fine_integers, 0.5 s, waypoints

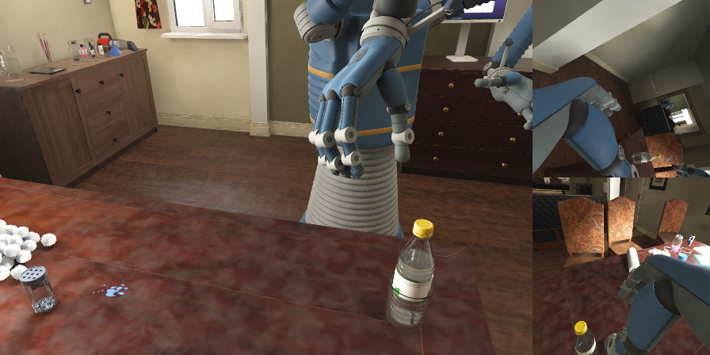R 763 -655 1088, 43 0 -90, 0 -100 0, 90, tips 26 17 198, 37 132 200, 7 132 199, -22 134 194. L 574 54 1042, 22 -97 4, -94 -20 29, 154, tips 26 17 196, 37 -167 199, 7 -168 200, -22 -169 194. Camera 1212 -1118 1381, -78 41 -47, 48 88 -2
76266,-65475,108774,-30641,71,-6869,8952,2631,1684,19800,3718,13228,19968,659,13224,19928,-2181,13366,19383,57358,5420,104178,14329,-8371,11750,15360,2642,1728,19639,3709,-16703,19850,700,-16765,19956,-2208,-16859,19365

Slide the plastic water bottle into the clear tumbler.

done
